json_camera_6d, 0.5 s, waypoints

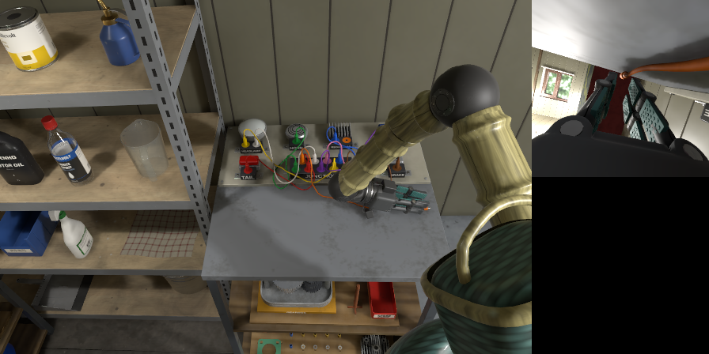R 443 73 1231, 97 20 14, 5 -74 67, 22. Base. Camera 1845, -9 -68 -73
{"arm": {"position": [0.443, 0.073, 1.231], "rotation": [-0.236, 0.647, 0.725, 0.052, -0.737, 0.674], "gripper": 0.022}, "base": [0.000, 0.000, 0.000]}

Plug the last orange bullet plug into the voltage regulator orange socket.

{"arm": {"position": [0.446, 0.079, 1.237], "rotation": [-0.236, 0.647, 0.725, 0.052, -0.737, 0.674], "gripper": 0.012}, "base": [0.000, 0.000, 0.000]}
